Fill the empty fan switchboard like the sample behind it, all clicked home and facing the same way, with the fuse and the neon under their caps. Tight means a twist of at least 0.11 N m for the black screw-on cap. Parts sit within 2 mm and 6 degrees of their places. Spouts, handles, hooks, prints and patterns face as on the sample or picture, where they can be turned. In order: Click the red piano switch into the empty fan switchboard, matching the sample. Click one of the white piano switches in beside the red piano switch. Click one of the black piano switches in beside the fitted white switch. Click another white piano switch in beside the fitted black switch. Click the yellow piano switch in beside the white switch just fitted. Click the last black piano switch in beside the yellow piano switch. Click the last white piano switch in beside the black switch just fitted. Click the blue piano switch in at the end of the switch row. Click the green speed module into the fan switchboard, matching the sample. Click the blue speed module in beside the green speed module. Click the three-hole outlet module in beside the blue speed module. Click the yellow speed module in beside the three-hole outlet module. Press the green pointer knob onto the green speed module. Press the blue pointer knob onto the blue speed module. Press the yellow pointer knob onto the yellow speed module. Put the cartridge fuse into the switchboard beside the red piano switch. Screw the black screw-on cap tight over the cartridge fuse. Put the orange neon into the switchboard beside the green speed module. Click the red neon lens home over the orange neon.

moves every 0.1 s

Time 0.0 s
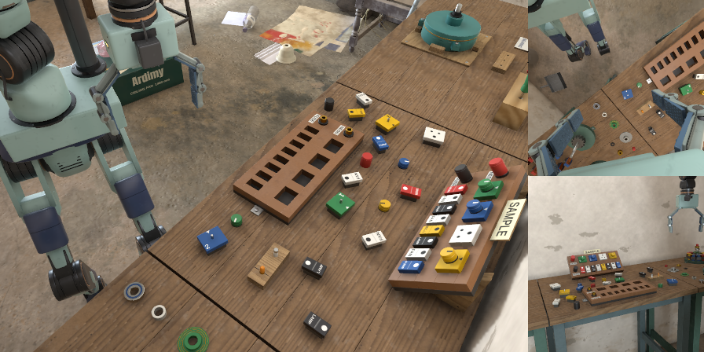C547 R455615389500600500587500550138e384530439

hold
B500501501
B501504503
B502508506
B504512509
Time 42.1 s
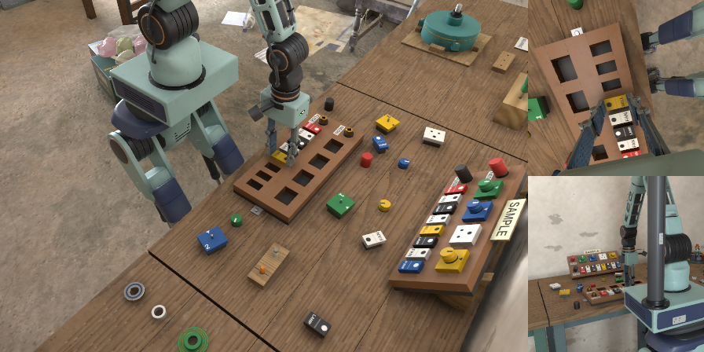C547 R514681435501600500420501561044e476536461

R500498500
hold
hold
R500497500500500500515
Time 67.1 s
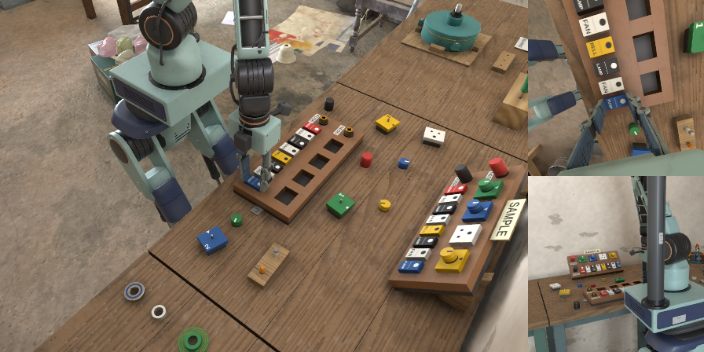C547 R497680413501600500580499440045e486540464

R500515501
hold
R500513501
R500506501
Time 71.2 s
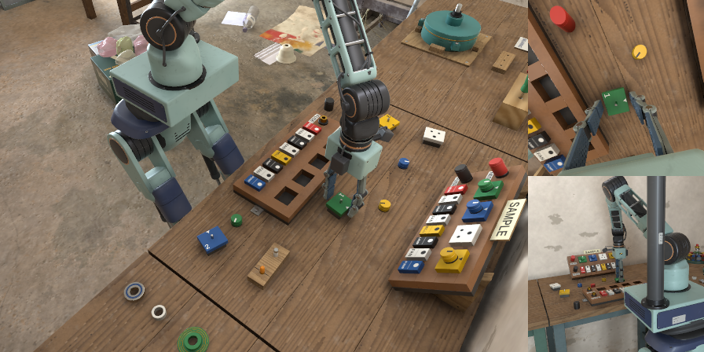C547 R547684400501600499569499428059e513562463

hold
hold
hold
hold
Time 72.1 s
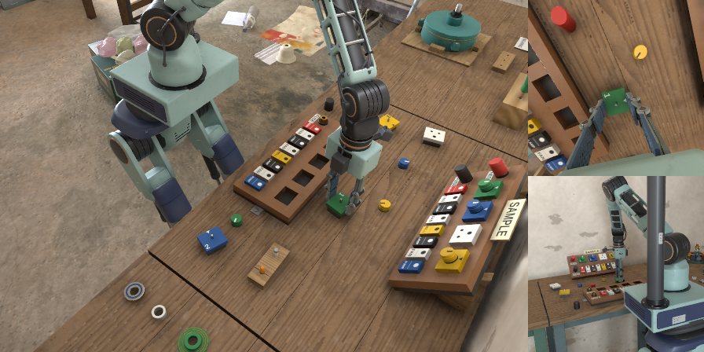C547 R547682401501600500570499428044e512560464

R501474537500496500500
R501475551500495500500
R501481559500495501500
R500489562500495501500
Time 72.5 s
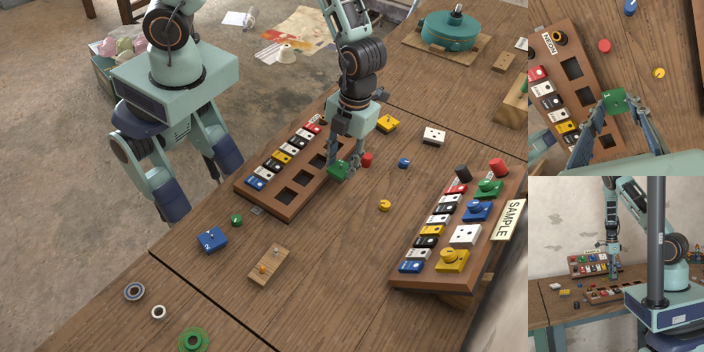C547 R548672421501600499574498433044e504550478

R501497561501494501500
R501500557501495500500
R501503542501496500500
R500504527
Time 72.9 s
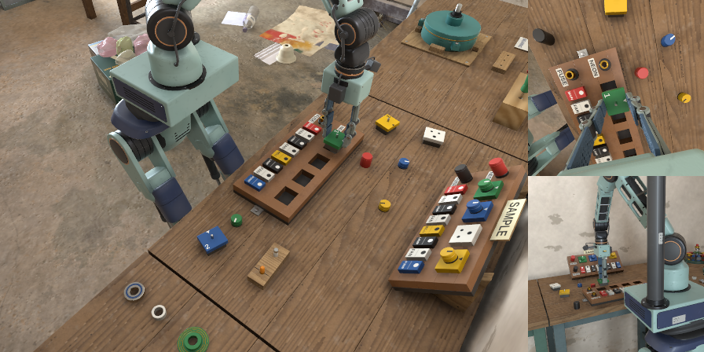C547 R548672444501600499579498439044e497545489

R500503512501499500500
hold
R500500500
hold
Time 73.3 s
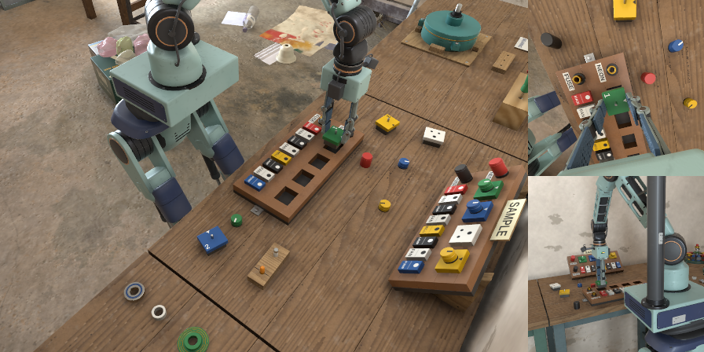C547 R548673448501600500579499439044e497545490

hold
R501503500
R501507499
R501509499500499501500
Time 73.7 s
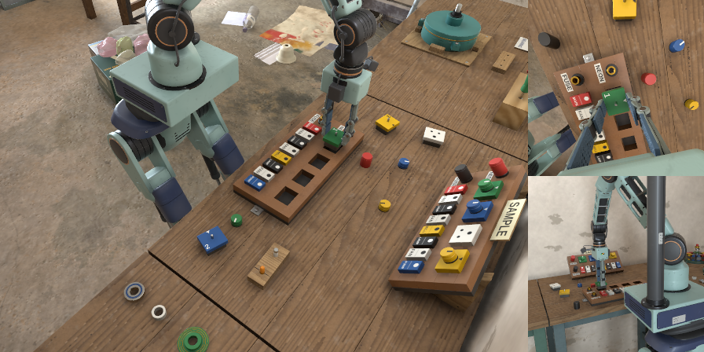C547 R549675447501600500580499439044e498545489

R500509500
R500511500500500500500
R499513500
R500515500
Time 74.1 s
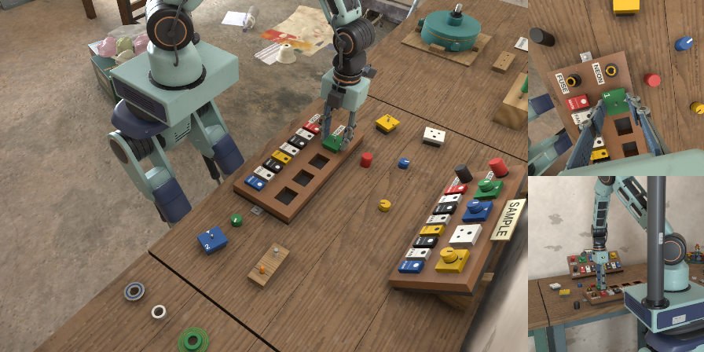C547 R549680447501600500580499440044e501548489

R500514500
R500513500
R500516500
R500517500
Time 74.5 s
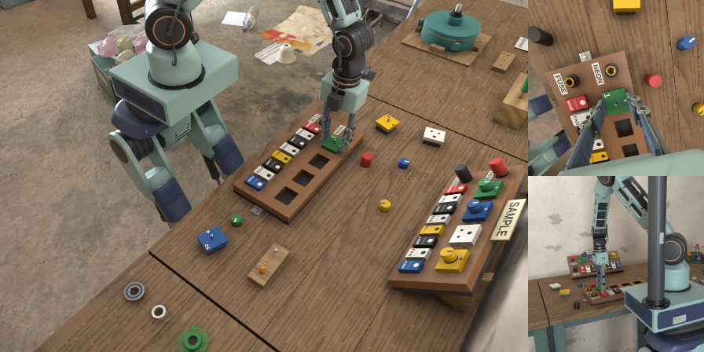C547 R549680448501600500580499440045e502548488

R500515500
R500508500
R500500500e499500505
R500498500e499500505
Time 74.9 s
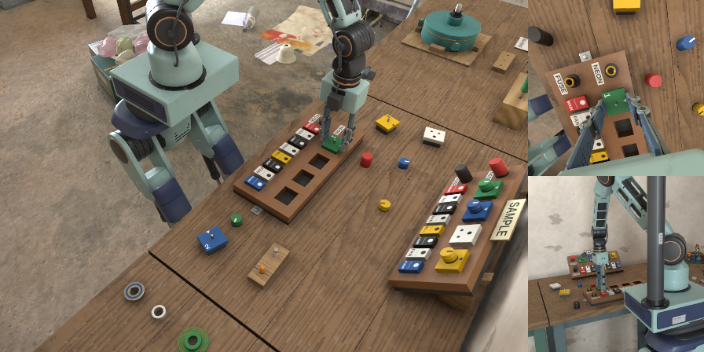C547 R549680448501600500580499440044e502548489

hold
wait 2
R500498500500500500515
hold
hold
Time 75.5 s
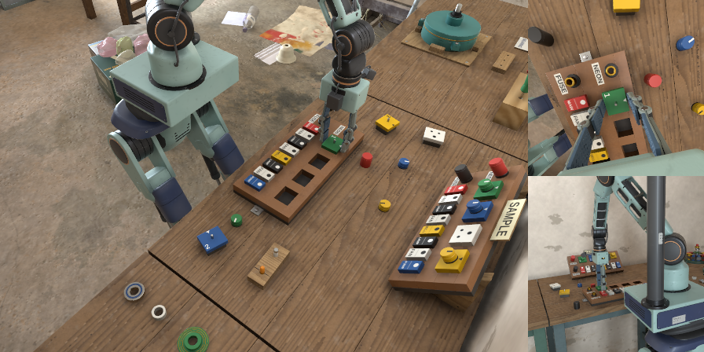C547 R549680447501600500580499440055e502548489

hold
hold
hold
R497496496500496500500
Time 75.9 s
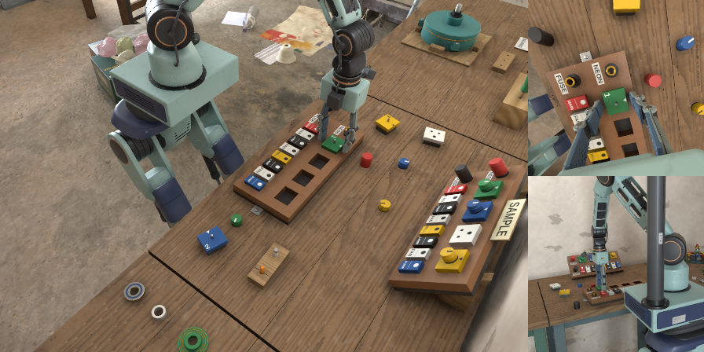C547 R549680447501600500580499440060e502548489

R491488490500489500500
R480484479500478500500
R467487468500465500500
R459492459500456500500
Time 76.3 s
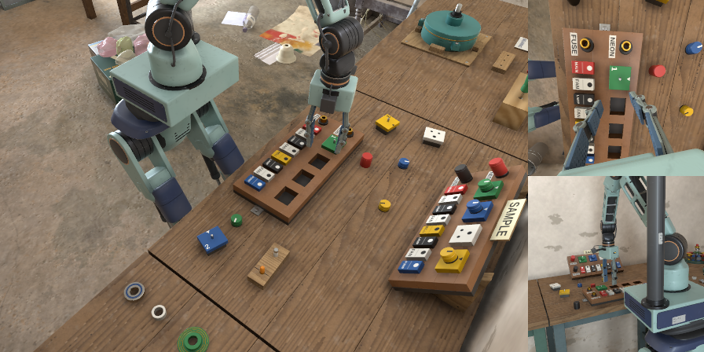C547 R538674437501600500597499476060e495543482

R456496456500452500500
R455499456499451501500
R456500456499451501500
R456500455500451501500
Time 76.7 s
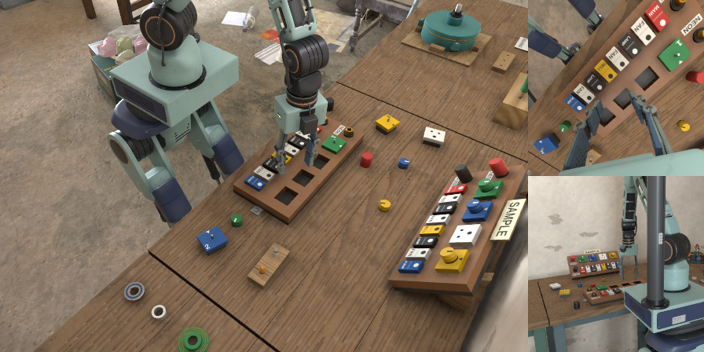C547 R519673418501600500588500547060e485538467

R455501455500451500500
R455501455499450500500
R455500455499450500500
R455500454499450501500
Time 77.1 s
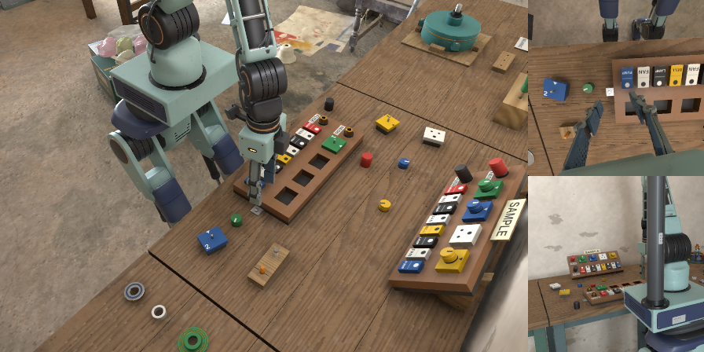C547 R499674398501600500534500594060e476538454

R455500454499450501500
R456501456500452501500
R457502457500453500500e482508472
R464505464499460500500
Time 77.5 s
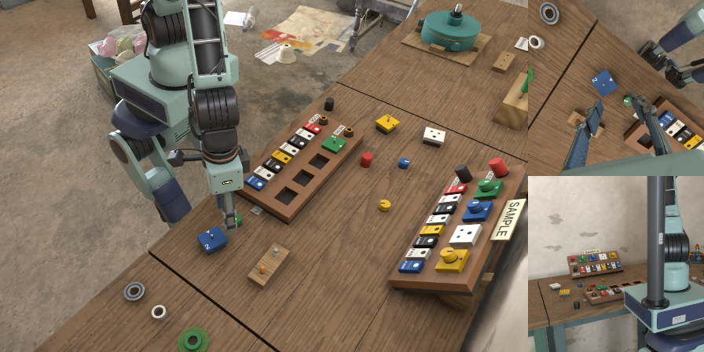C547 R480674380501600500465500594060e467541441

R474509475499471500500
R485509486499483501500
hold
R500500499499499500500
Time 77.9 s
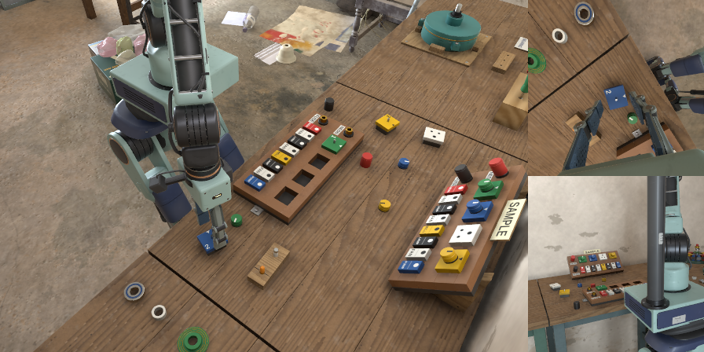C547 R475677375500600500446500584060e464544435

hold
R500500500
R501504501
R501509501
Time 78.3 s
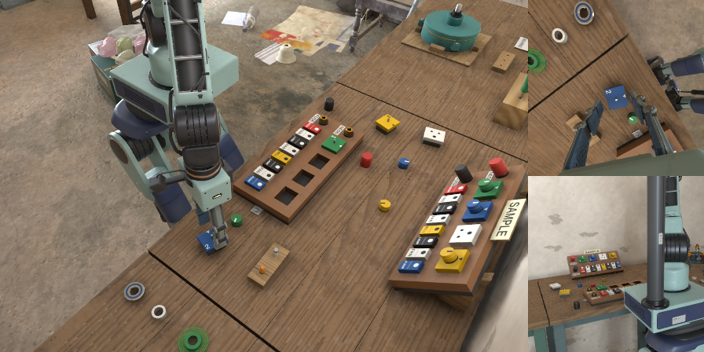C547 R475678375500600499446501584060e464544435

R500512501
R500513500500499500500
R500512500
R500508500
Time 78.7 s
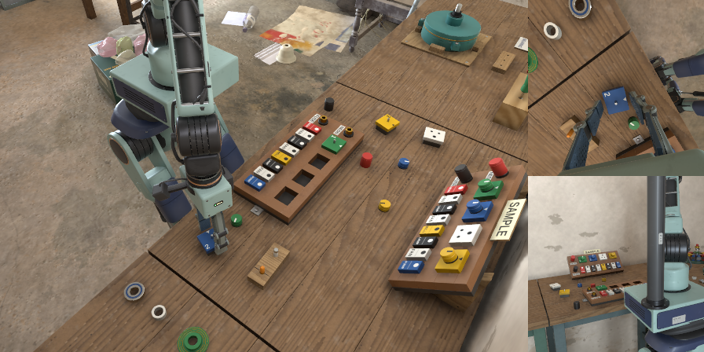C547 R475683375500600499445501584060e465546431

R500504500
hold
hold
R500500500500500500474
hold
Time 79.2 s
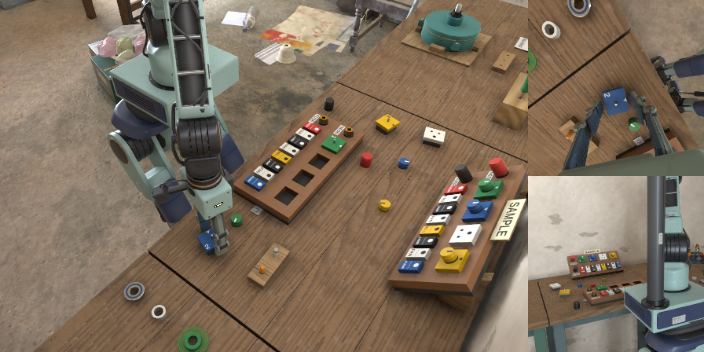C547 R475684375500600499445501584060e465546431

hold
hold
hold
hold
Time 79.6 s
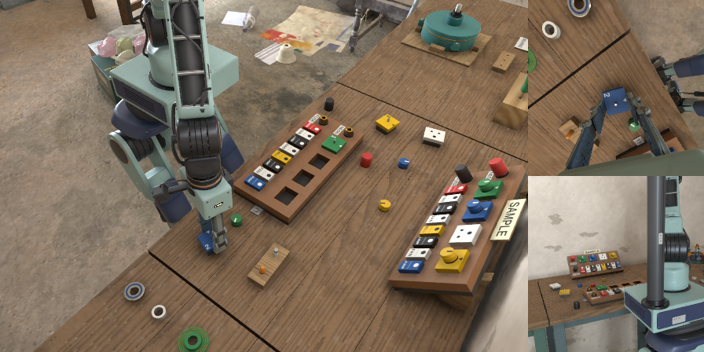C547 R475684375500600499445501584045e465546431

hold
hold
R501492501500502500500
R505484504500506500500
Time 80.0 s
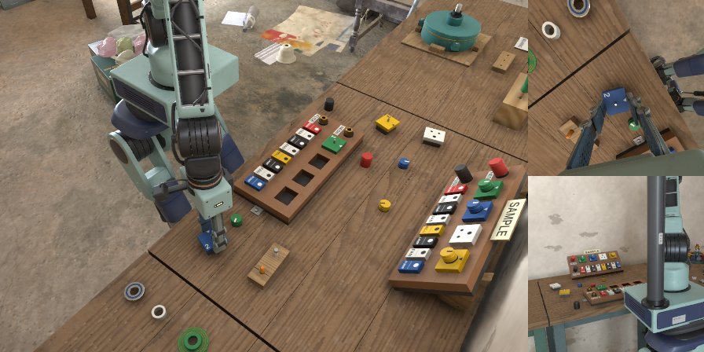C547 R475683375500600499446501584044e465546432

R514479514500518500500
R524478524500531500500
R534479532500543500500
R539482536501550500500
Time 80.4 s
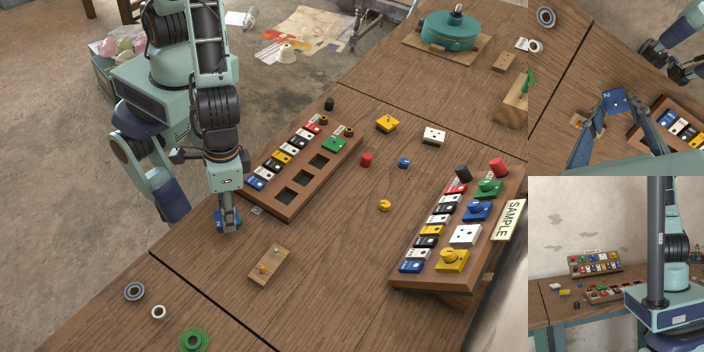C547 R485673384501600498486502599044e469540444

R540488537501552500500
R540493537501552500500
R540497538501553500500
R541499538501553500500
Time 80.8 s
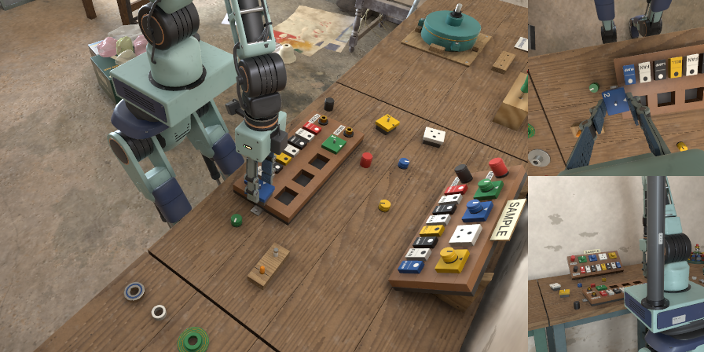C547 R502670400500600499560501580044e476537457

R540500539500553499500e519501527
R540500539500553499500
R541500539500553499500
R541501538501553500500
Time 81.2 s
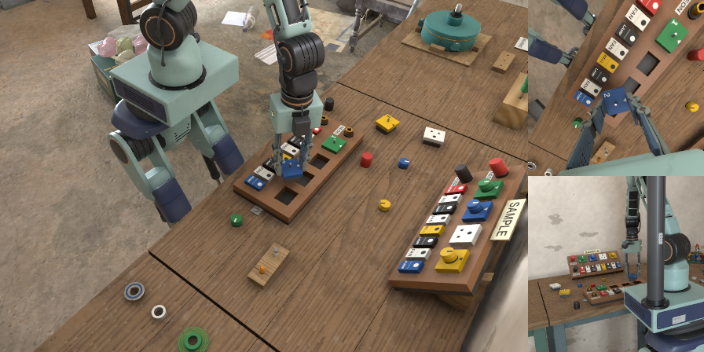C547 R520670417500600499599500514044e484538469

R540503537501552500500
R537506535500549499500
R528507527500538499500
R518506517500525499500
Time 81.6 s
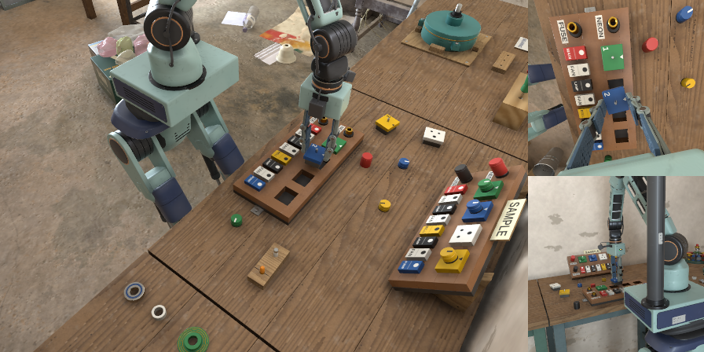C547 R535672431500600499586499448045e493542480

R509503508501512499500
hold
hold
R499500499500500500500
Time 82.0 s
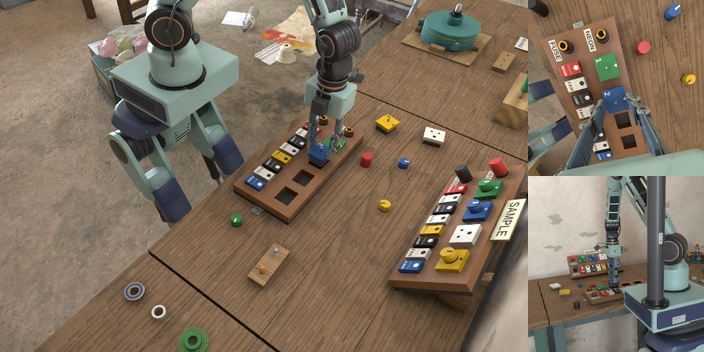C547 R538673433501600500580499439045e494543481

hold
R499501499
R499503499
R499505500
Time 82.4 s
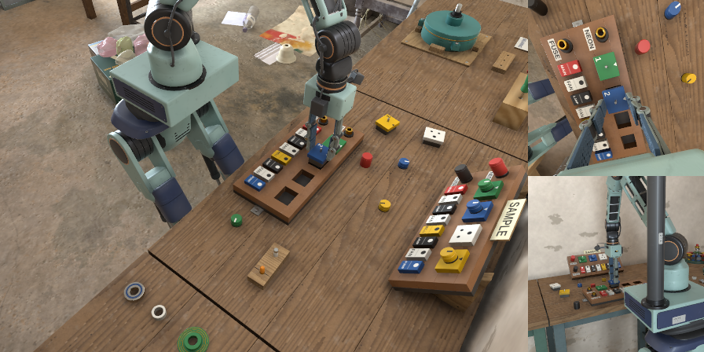C547 R537674433501600500579499439045e495543481

R499505500
R500505500
R500505500
hold
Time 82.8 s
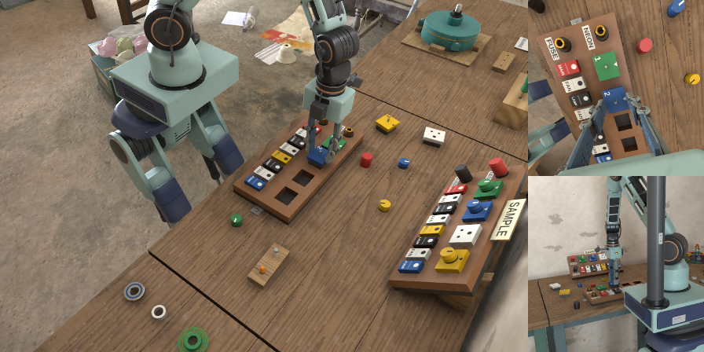C547 R537676433501600500580499439045e496544480

hold
hold
R500504499
R500507499
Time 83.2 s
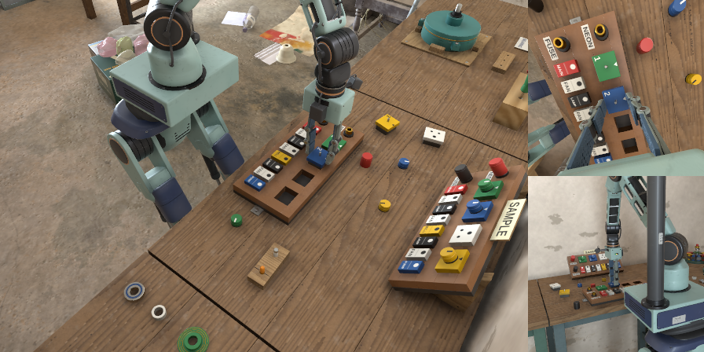C547 R537677433501600500580499439045e497544480

R500511499
R499513500
R499513500
R499516500499500501500
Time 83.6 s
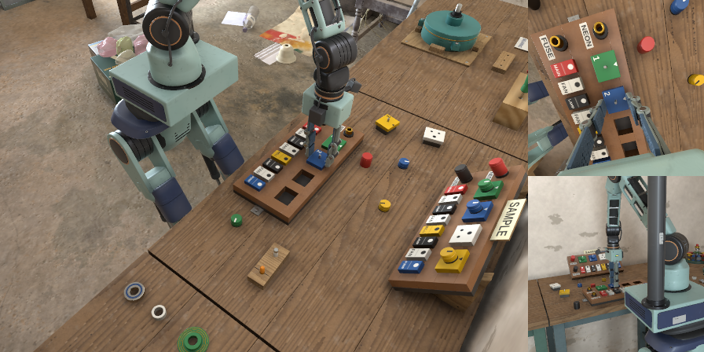C547 R537679433502600500580499439045e498545479

R499516500
R499515500
R499507500
R499500500
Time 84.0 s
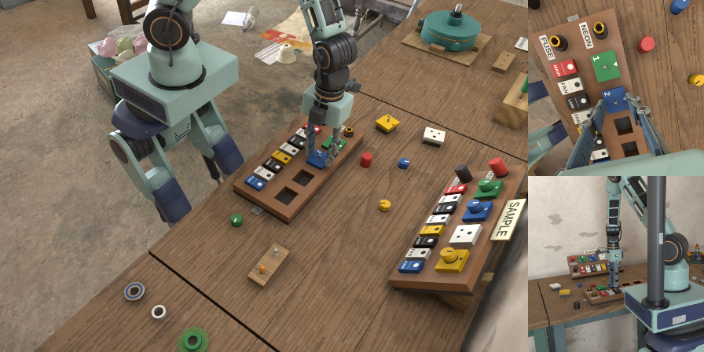C547 R537679433501600500580499439045e498545479

R499498500
hold
hold
R499498500499500501515
hold
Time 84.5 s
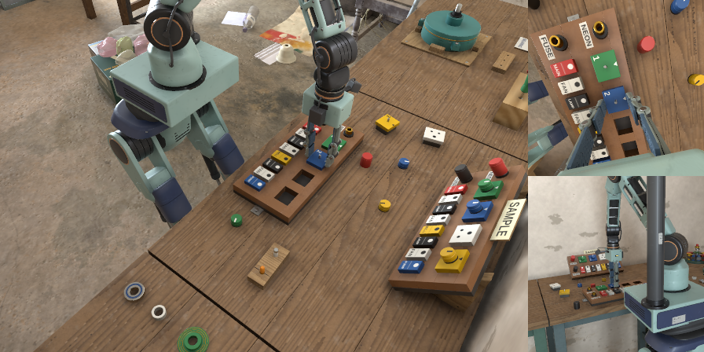C547 R537679433501600500580499439049e498545479

R500498500
hold
hold
R500500500
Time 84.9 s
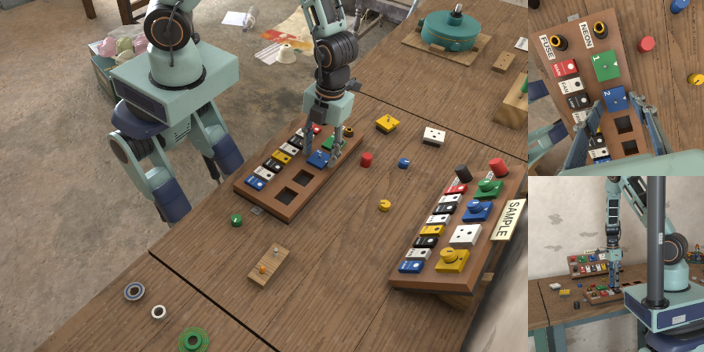C547 R537678433500600499580499439060e498545480

R504498501500497500500
R512494504500492500500
R525490509500484500500e504503506
R540489515500474500500e510507507
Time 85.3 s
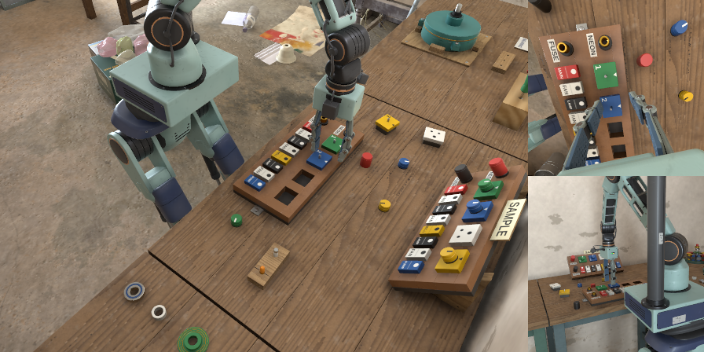C547 R545675435501600499589499454060e498545481

R551492518500467500500
R557496520500464500500
R557498520500464500500
R559499521500462500500
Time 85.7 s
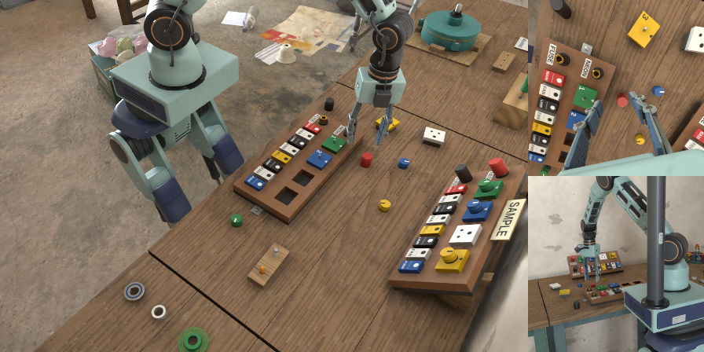C547 R570673444500600499600500507060e507552482

R558500520500462499500
R558501520501463499500
R559501520501463499500
R559502520500463499500
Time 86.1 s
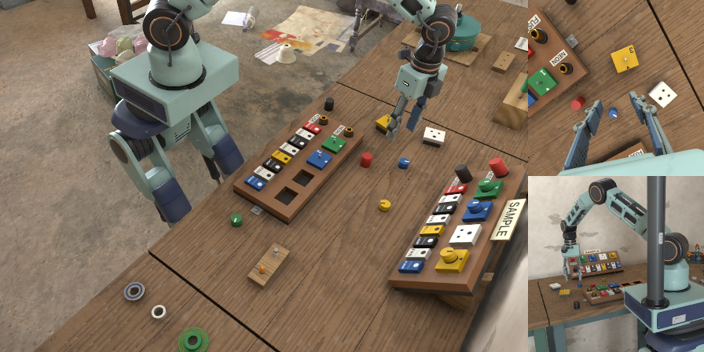C547 R595673453499600499580501560060e518565479

R556504519500464499500
R553507518500467499500
R546510515501472499500
R533509511501480498500
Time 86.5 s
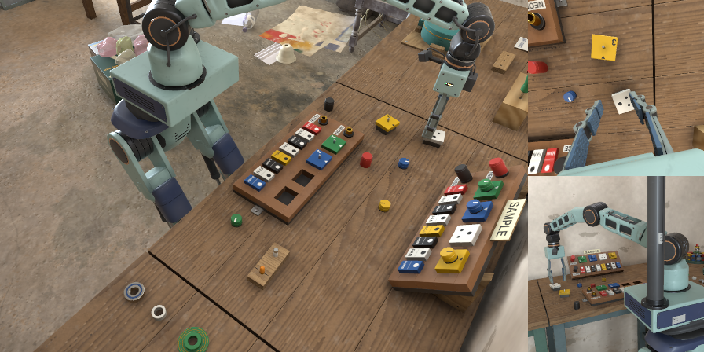C547 R616677460499600500545501589060e530588476

R520506506500488498500
hold
R503501501500499499500
R501499500
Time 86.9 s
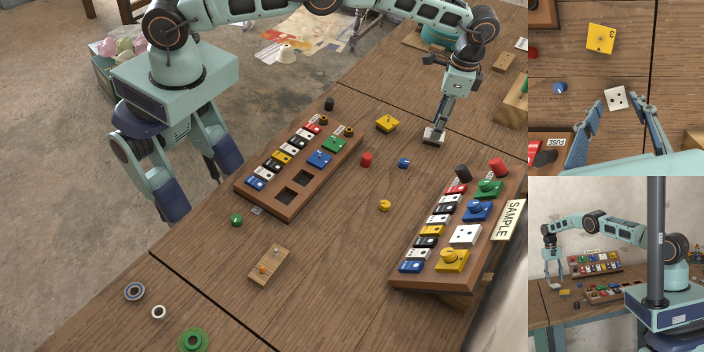C547 R619678461500600499538501592060e533596475

hold
R501501500
R500506500
R500510500500501500500
R500511501
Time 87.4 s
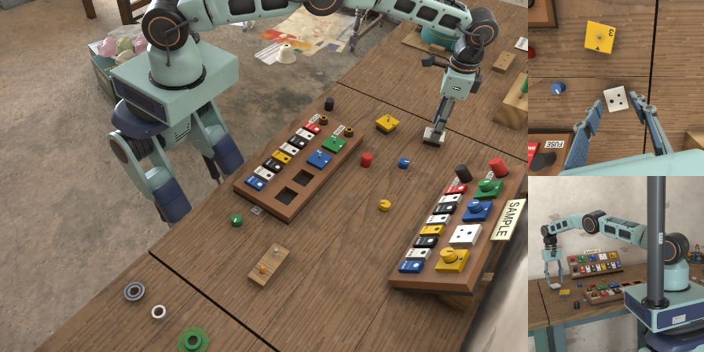C547 R619680461501600499539500592060e533597475

R500510501
R500508500
hold
R500501500
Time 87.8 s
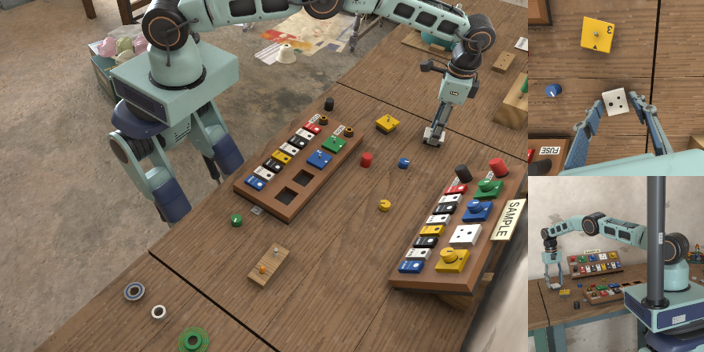C547 R619683461500600499539500592060e534598475

R500500500500501500474
hold
R500500500500500500500
R500500500
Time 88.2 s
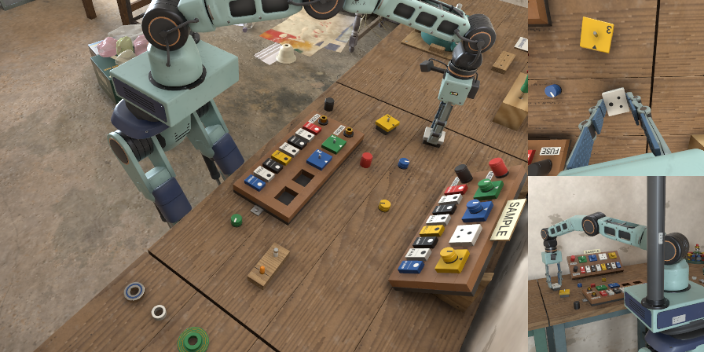C547 R619683461500600499540500592045e534598475

hold
hold
hold
hold
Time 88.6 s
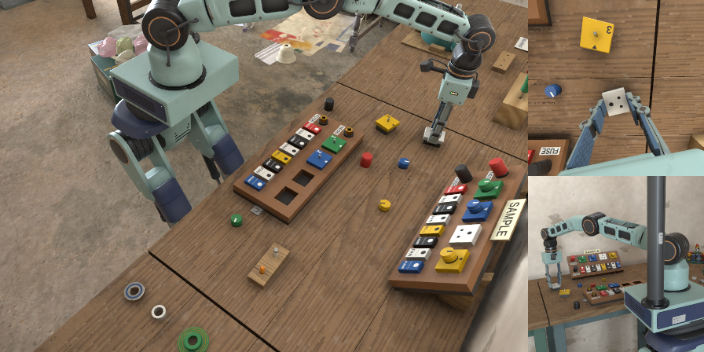C547 R619683461500600499539500592044e534598475

R492486496500497500500
R482472491500493500500
R467463484500486499500
R454466479500481500500
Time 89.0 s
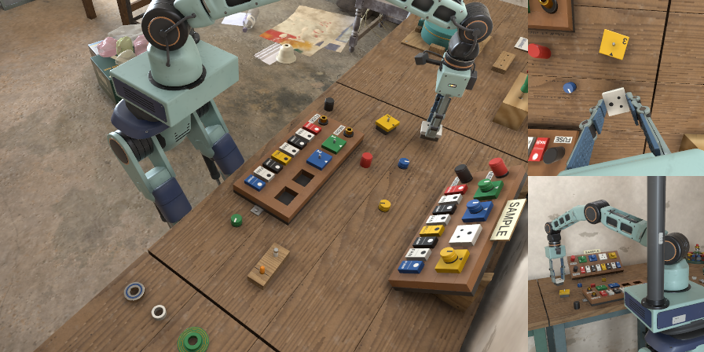C547 R612674457502600499529500596044e528581475

R445474475500478501500e464439494
R442486474500477502500
R442495473500477502500
R443499474500477502500
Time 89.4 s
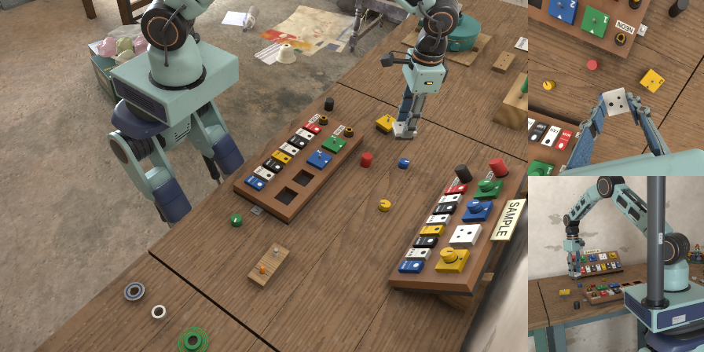C547 R588666446502600499496501600044e511558471

R443501475500476501500
R443501474500476501500
R443500474500477501500
R443500474500477501500
